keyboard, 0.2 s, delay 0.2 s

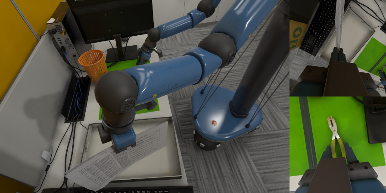R -114 663 810, -51 86 -7, -11 1 99, 45. L -118 426 184, -20 98 -2, -41 -6 91, 6. Base. Camera 1436, -9 76 64, 99 11 0

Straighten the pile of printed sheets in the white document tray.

R> x8 L> a3 f9 s5 k2 e9 x6
